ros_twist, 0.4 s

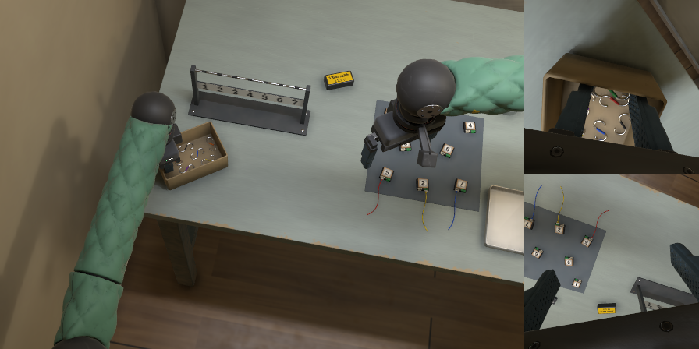R 601 -226 339, 0 0 -100, 0 100 0, 110. L 883 148 47, 0 0 -100, 100 5 0, 37. Camera 215 231 1393, 37 -18 -91, -39 -92 3

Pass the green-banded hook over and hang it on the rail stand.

right_twist: {linear: {x: -0.001, y: 0.000, z: 0.000}, angular: {x: 0.00, y: 0.00, z: 0.00}}
right_gripper: {position: 0.110}
left_twist: {linear: {x: -0.001, y: 0.000, z: 0.109}, angular: {x: 0.00, y: 0.00, z: 0.00}}
left_gripper: {position: 0.031}
